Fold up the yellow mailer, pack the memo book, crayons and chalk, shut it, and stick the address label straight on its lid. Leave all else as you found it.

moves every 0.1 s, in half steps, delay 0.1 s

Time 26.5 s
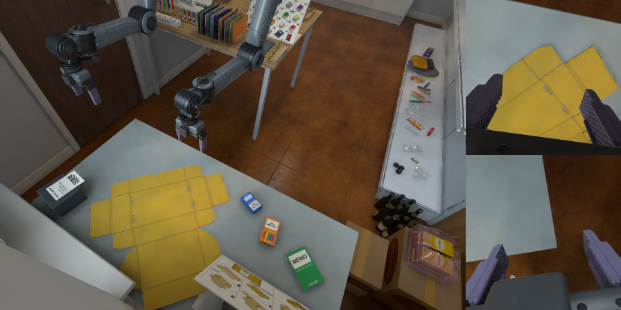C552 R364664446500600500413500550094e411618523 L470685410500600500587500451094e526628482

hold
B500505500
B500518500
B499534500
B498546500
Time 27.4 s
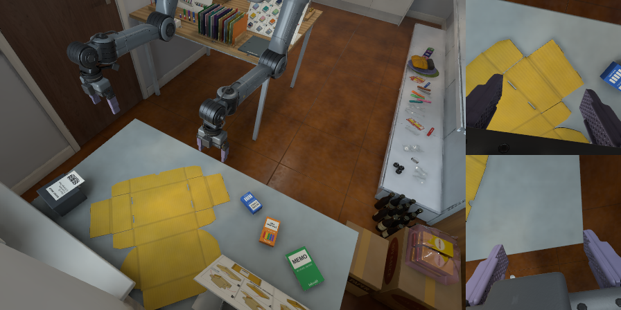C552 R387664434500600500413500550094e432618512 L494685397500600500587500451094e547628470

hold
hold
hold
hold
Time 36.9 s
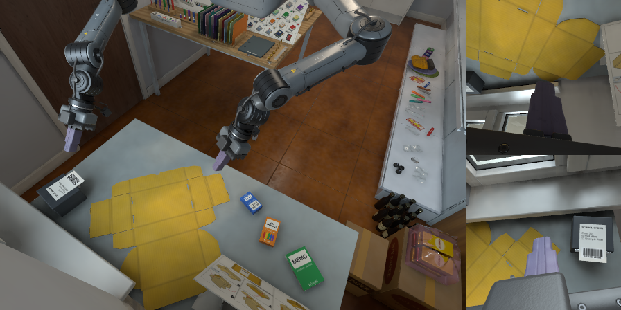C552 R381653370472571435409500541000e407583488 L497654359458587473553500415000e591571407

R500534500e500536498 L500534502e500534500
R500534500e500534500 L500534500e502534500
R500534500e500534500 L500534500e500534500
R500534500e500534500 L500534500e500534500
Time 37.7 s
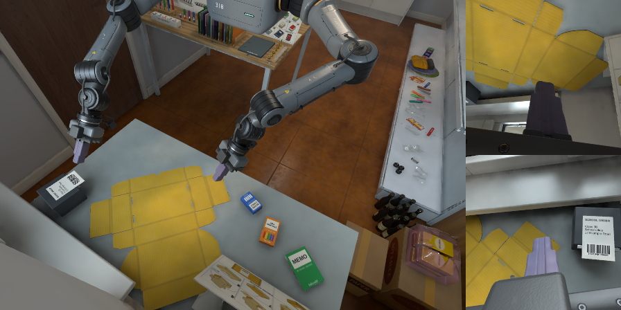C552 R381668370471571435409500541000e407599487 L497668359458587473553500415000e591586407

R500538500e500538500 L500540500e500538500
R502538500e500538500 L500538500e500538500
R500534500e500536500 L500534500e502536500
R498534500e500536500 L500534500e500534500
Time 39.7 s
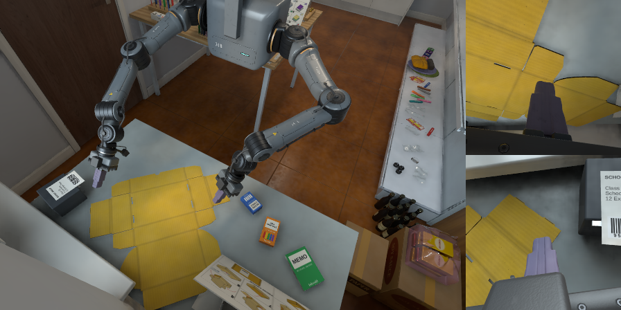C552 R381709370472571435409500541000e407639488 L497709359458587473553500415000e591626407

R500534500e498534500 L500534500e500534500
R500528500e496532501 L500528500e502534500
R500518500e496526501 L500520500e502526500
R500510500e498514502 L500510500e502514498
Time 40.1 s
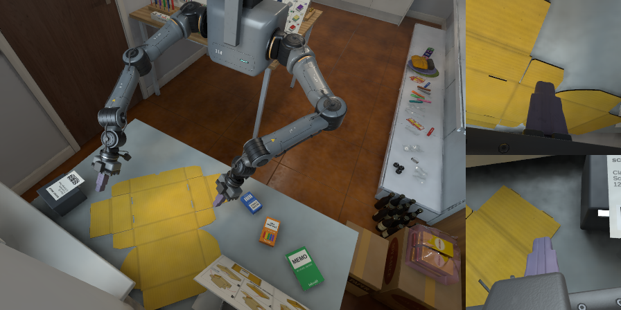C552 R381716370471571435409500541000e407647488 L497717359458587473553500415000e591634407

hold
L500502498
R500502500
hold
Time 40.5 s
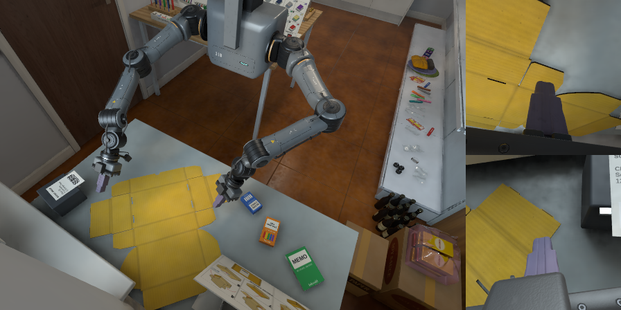C552 R381717370471571435409500541000e406648488 L497718359458587473553500415000e591636407

hold
R500536502 L498536502
R498566502 L496566501502502500500
R499564504 L499562504
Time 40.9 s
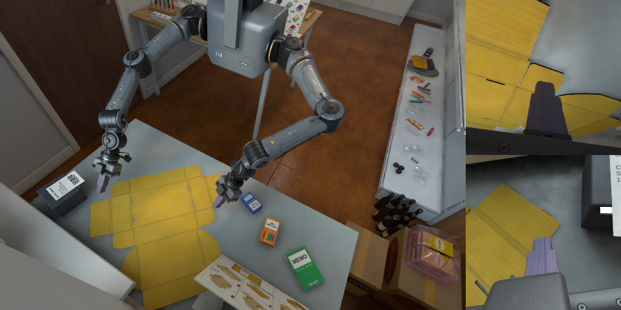C552 R381720370471571435409500541000e407650487 L497721358458587473553500415000e591637407

R500538502 L502538500
R498516498 L498518500
L498512500
hold
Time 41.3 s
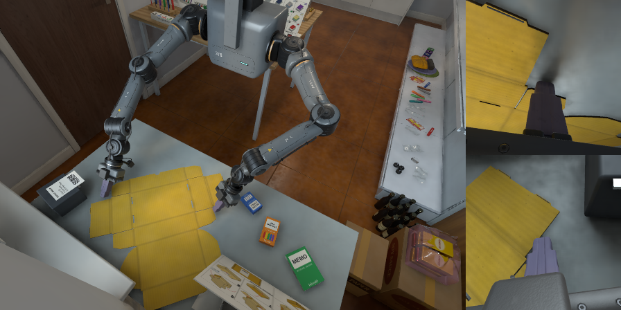C552 R381728370471570435409500541000e411654486 L497729359457587474552501415000e589641407

hold
R500506500 L500506500
R502502500 L500500500
R509500496 L493498503
R516500493 L484498507
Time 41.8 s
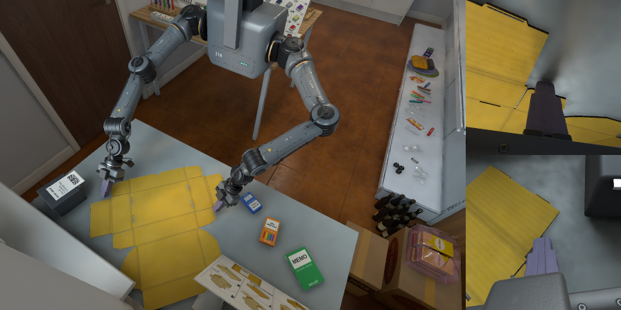C552 R381728370471571435409500541000e411654486 L497729359458587475552501415000e589641407

R522500490500500500500 L482498509
R522500492 L484500509
R515502507 L492502511500502500500
R506502530 L499502514500504498500e500490498
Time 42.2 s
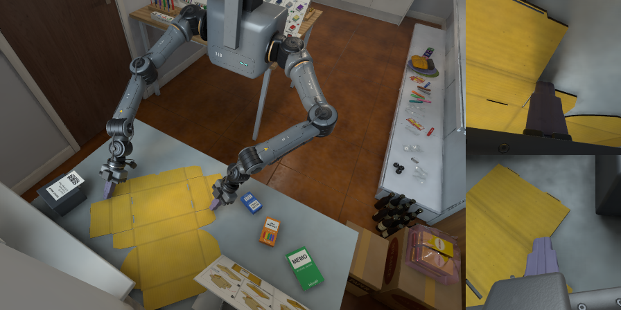C552 R385728368471571435409500541000e413654485 L493728361458587474553501415000e587642407

R508502551504492499500e441494550 L502504523500506498500
R511502567509484496500e434484554 L502504529502508498500
R514504572513480494500e442486558 L504504529503510496500
R515502570513480496500e451488554 L504504529503510496500
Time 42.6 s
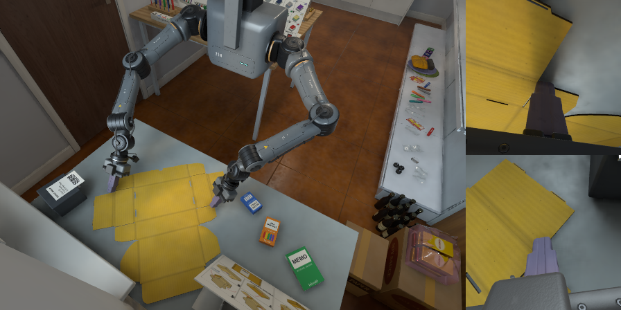C552 R386728376474572436407500537000e401653495 L494728364458587476550500413000e588640407

R513504570513480496500 L504504529503510496500
R513506572513480496500 L504504529503508496500
R514508572513480496500 L504504531503508496500
R516508572513480496500 L504504531503510496500
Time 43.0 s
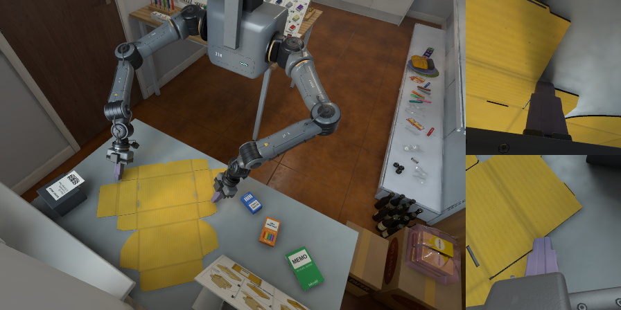C552 R390728393487579440402499521000e391650507 L494728370458589480543500410000e589639407

R519508571513480498500 L502504531503510496500
R519508571513480498500e476482540 L502504529503508496500
R518508573515480499500 L502504531501508496500
R518508575515480499500 L502504531500506498500
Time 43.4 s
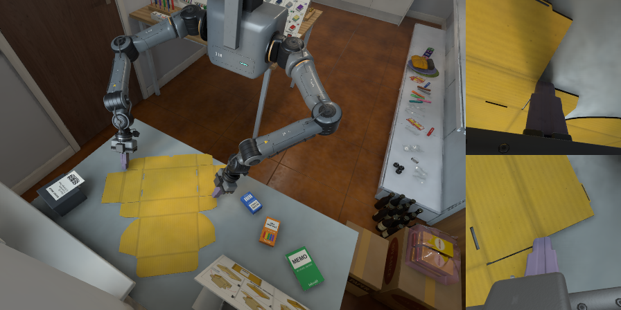C552 R393728406495583445400499508000e385647517 L495729375459590484537500407000e590639407

R518508575514480501500 L502504531
R520508575514480501500 L502504531502502500500
R520508577512482500500 L500504533502504500500
R520506575510484500500 L500504531
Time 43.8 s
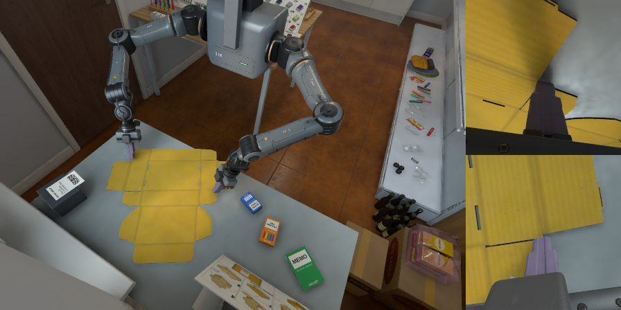C552 R397728423503588453400499491000e381645526 L495729382460590486533500406000e591639408

R516506562508490500500e489488535 L499504526500502500500
R512508545e493492523 L500504520
R508506524
R502502513500502500500 L503498505
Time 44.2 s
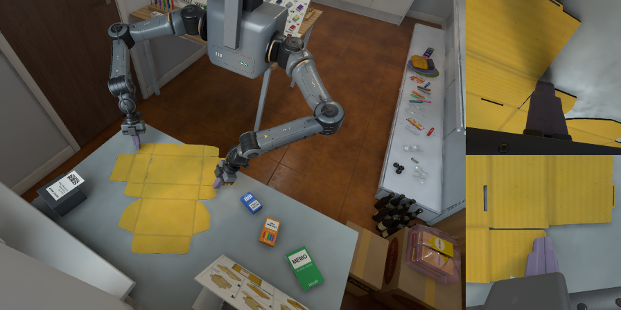C552 R400728435507591458401500484000e379642534 L495728387459590487532500405000e592639408

R491472513498506500500 L510466490500496502500
R484440511494510499500 L510436469497492506500
R487438471488512500500 L482444444497488507500
R499462431487514502500 L451476427497486507500e458492486
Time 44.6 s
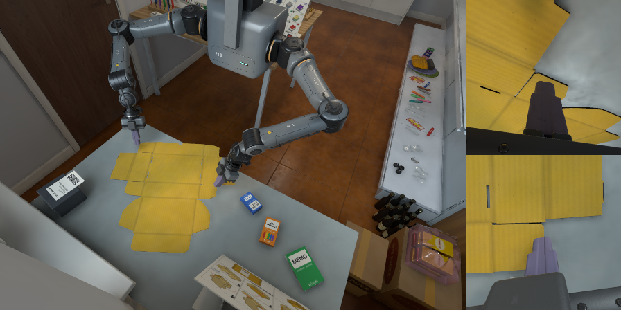C552 R399722439505590456401500488000e377640539 L497721385458589485534500406000e595637409

R507484403488516500500 L438502423497486507500
R510496398490514500500e519508424 L442516430497486507500
R513506401490514500500 L467518461
R511506400489514502500
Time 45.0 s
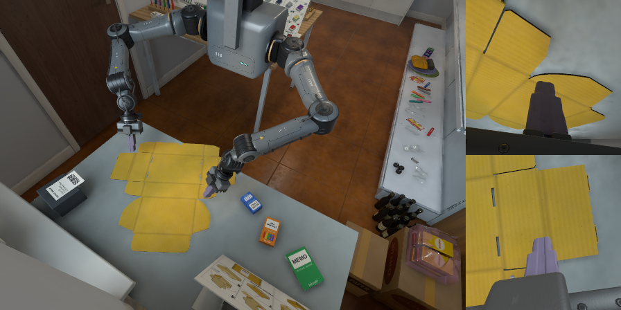C552 R400717420500586448400499498000e380641527 L485720369455587478544500410000e584638406

R513506401490512500500
R513504401488512500500
R511504400487514502500
R509506400487514502500e551512424
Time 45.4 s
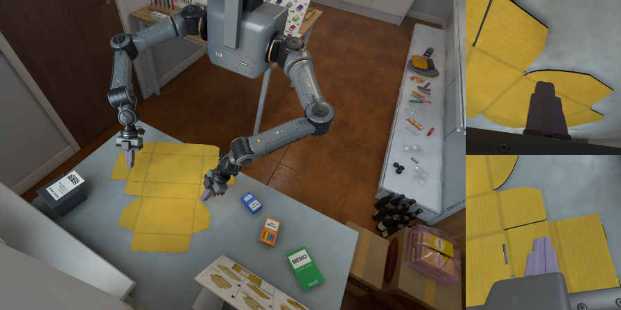C552 R402718401495582443400499507000e388645510 L484721367455586478545500411000e583638405

R511510404488514500500
R511512414490514500500
R506510450494508501500
R501504484
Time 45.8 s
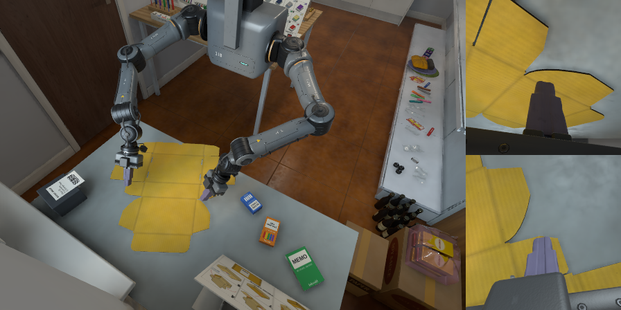C552 R405720378488576436402500518000e400648494 L484721367455586478545500411000e583638405

hold
hold
hold
hold
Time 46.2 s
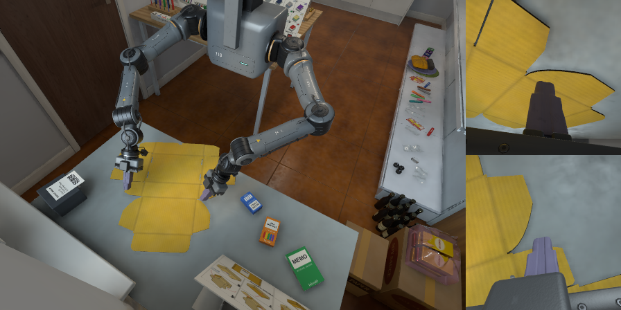C552 R405721376487576436402500519000e401649493 L483721368455586478545500411000e583638405

R506508471496506501500 L513520496500498500500
R513516445491512502500 L522538494
R514530458 L519536496
R507540485 L507520497
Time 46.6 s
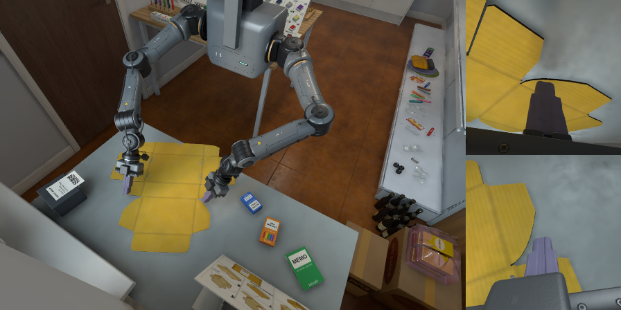C552 R405722372485574435403500522000e407651488 L485724367455586477546500411000e584640406

R507528503 L489512506
R517510509 L476504510
R523500509 L474498507
R525500507 L478498506
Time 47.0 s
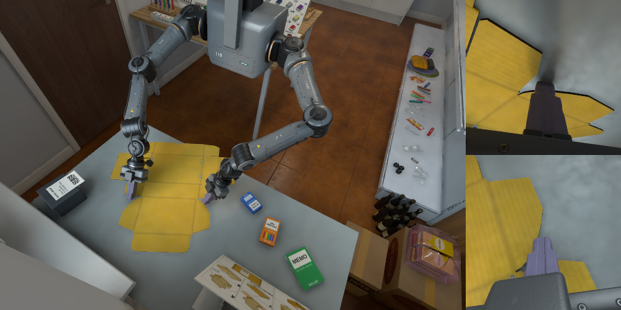C552 R409728369483573434403500524000e410654487 L484728368455586477545500411000e582642406

R525500507e496496501 L478500508
R522502510 L478502510
R513502519502496498500 L482500507
R500502533506492499500 L487500506e488494498
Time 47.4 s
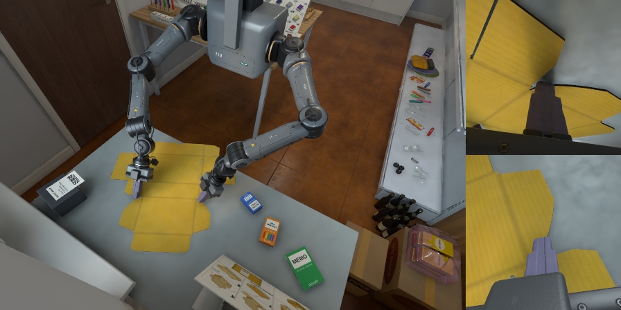C552 R414728370483573434403500525000e409654488 L479728369455586477546500411000e578643405

R494502552508488500500 L484502509
R493504566511484498500 L479502512500502500500
R492504572513482498500 L476502518500504500500
R494504572513482498500 L476502520
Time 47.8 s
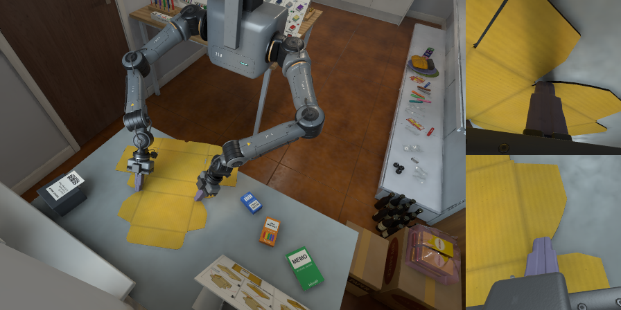C552 R414728380489576436401499516000e401653495 L476728370455586477545500411000e575642405

R496504573513482498500e459482543 L475502522500504500500
R496504575513480498500e464482540 L475502524
R497506577515480499500e468484541 L475502526500506500500
R502508576514480501500e472484537 L476504528500506500500
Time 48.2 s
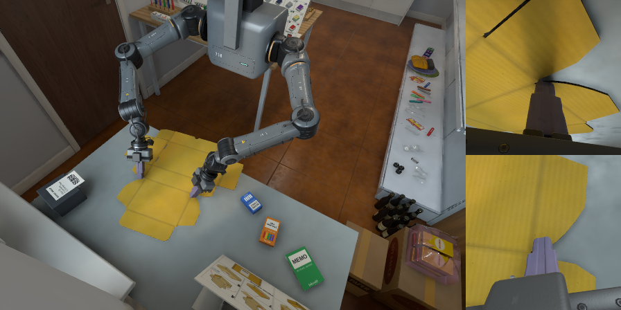C552 R413728396499582442400500502000e392649505 L471728375454586478543500410000e571643405

R504508562512484500500 L481504525502504500500
R503506549510488500500 L488504520502504500500
R502506531 L494504511500502500500
R498502512 L502502502502500502540
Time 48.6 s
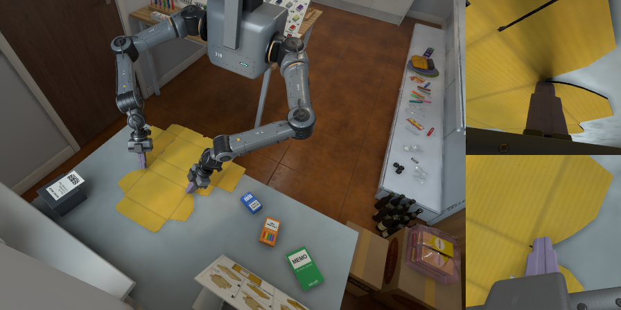C552 R413728409505586449401500490000e387646512 L466728379453586481539500408000e569644405

R476476508500498500500 L518482483508496510540
R459448510496498499500 L534458464515490517540
R499442514492498498500 L524436452523484529540e562486504
R555456519490498498500 L508430447529478538540e554494506
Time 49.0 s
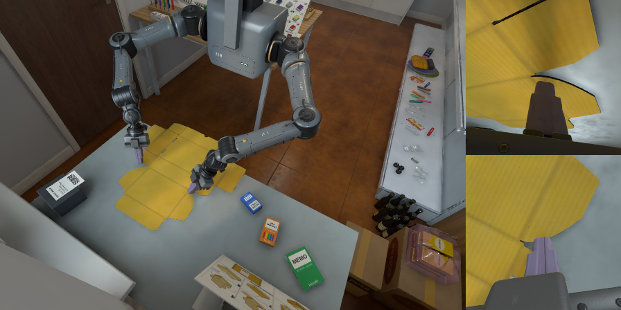C552 R408723412506586449401500488000e384644517 L470724376448584484542508410000e575643405

R591480526490500498500 L499440433533478541540
R602500530490500498500 L493456421533478539527
R604506529490498500500 L486460416533478541500
R604506529490498500500e508520489 L482460413531478541500
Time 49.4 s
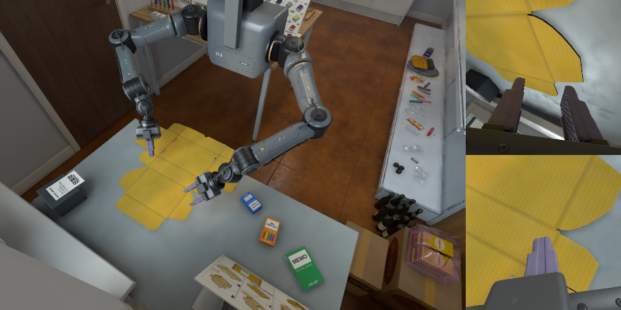C552 R425717417507582443401500488000e383645521 L470711362428569492549542423051e582644406

R604506529490498498500e514520482 L484462413531478539500
R605508527490498498500e516528479 L485464420530480536500
R601514528490498498500e521532478 L491478451518488524500
R589518525492498498500e522536480 L497494483
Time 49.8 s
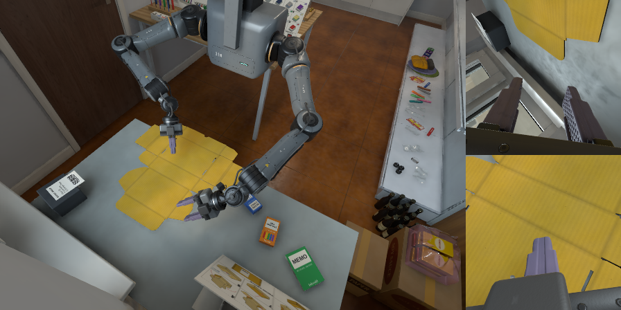C552 R445718423508578437401499486000e385650517 L467703345413549493544569442050e574650407

R552512516
R517504505498500500500
hold
hold
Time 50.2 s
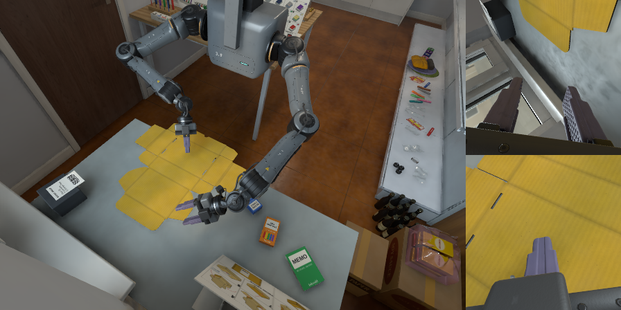C552 R461721427509574434401499486000e389655514 L466702341410543493541575447050e573651407

hold
L502500500
hold
hold
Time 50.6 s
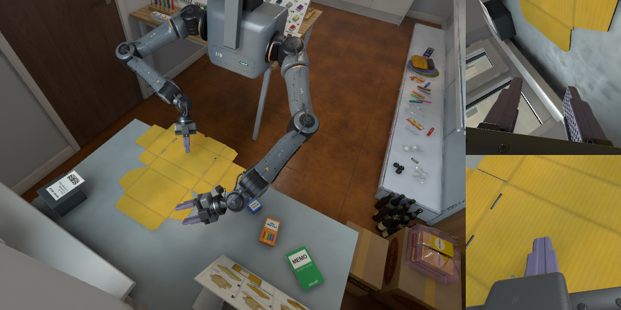C552 R461721427509574434401500486000e389655515 L466702341410543493541575447050e573651407

L502500502
hold
hold
hold
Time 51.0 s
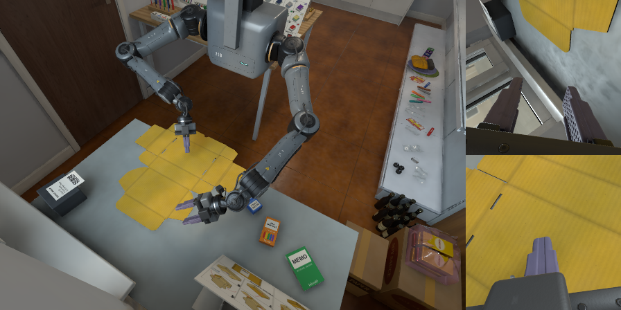C552 R460721427509574434401500486000e389655515 L466702341410543493541575447050e573651407

B496500500
B483499500
L502502502 B467499500
B456499500
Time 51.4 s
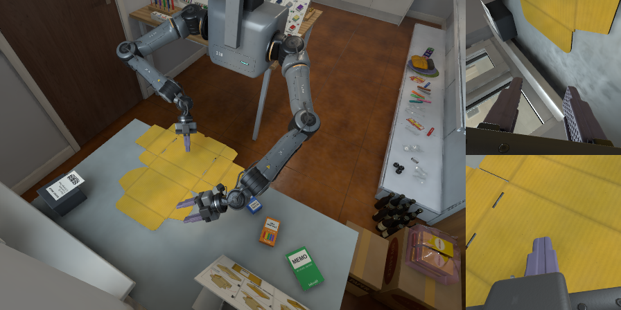C552 R462720430509574433401499486000e390655517 L467700344410543492540575447050e575651410

B453499500
B458499500
B471499499
B488500499
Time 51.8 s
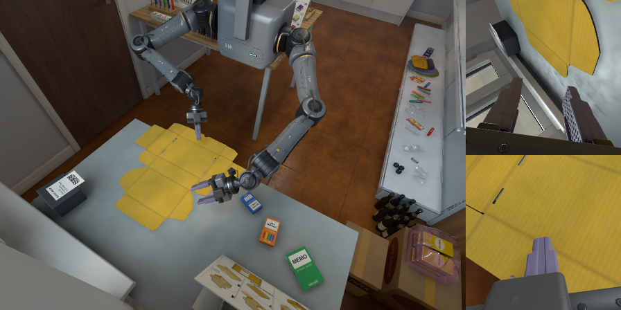C552 R472721449509574434401500486000e399655534 L478702363410544493541575447050e584651427

hold
hold
hold
hold
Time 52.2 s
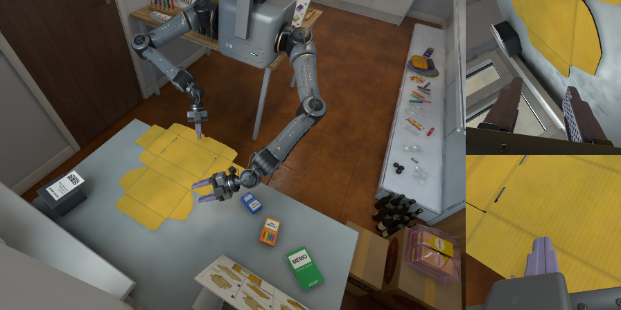C552 R472721449509574433401499486000e401655537 L477701362410543492540575447050e585651429

hold
hold
hold
hold
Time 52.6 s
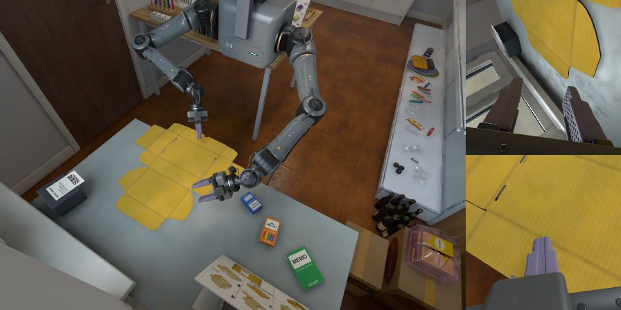C552 R472721449509574434401499486000e400655537 L478702363410543493540575447050e585651429

hold
R498524500
R496544497500498500500
R498538500
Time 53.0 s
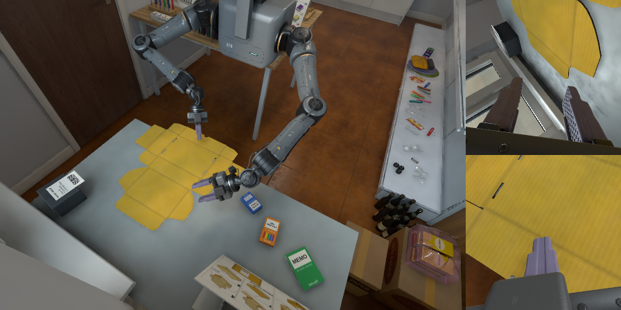C552 R472725449509574434401499486000e401656537 L478701363410543493540575447050e585651429

R500522500
R500518500
R498518498
hold
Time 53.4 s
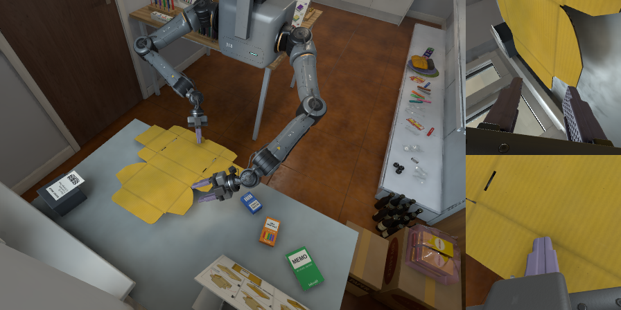C552 R472729449510574434401499485000e402659539 L478701363410543493540575447050e585651429

R500504500
hold
hold
L486514497502500498500
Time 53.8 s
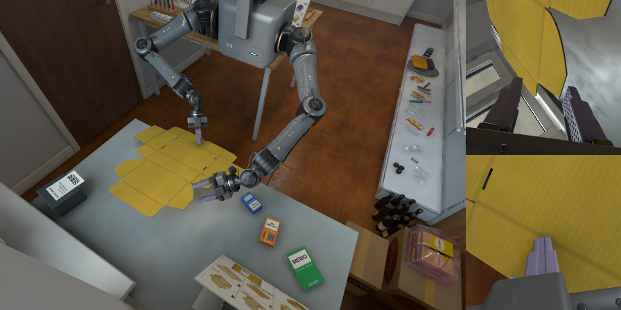C552 R472731449510574434401499485000e402660539 L478701363410543493540575447050e585651429

L471528492507500497500
L461532490509498496500
L463532491509498496500
L465532491507498495500
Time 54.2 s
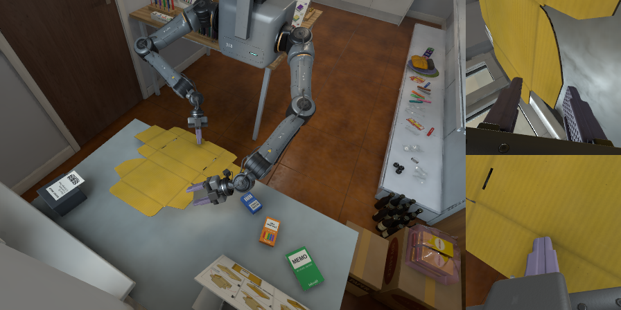C552 R472731449510574434401500485000e402660539 L472707362411546494543576451050e575651429

L467528492507498495460
L476512499505500497460
L487492506500500498460
L495486507
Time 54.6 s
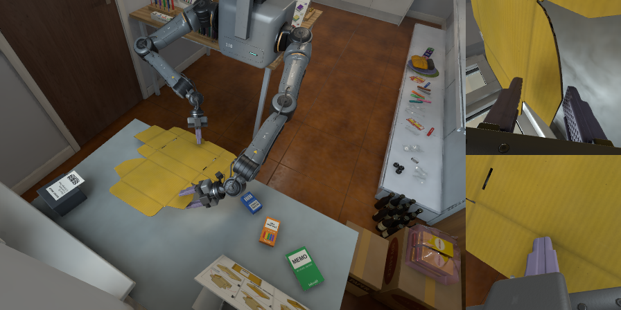C552 R472731449510574434401500485000e402660539 L465711361413548496545577455050e558651432

L495486507
L490486510500500500460
L490486508
L495492507
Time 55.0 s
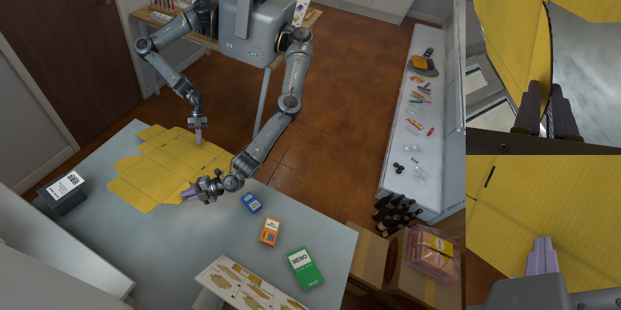C552 R472731449510574434401500485000e402660539 L464708362413549495545577455013e562650431

hold
hold
hold
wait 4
L500502498
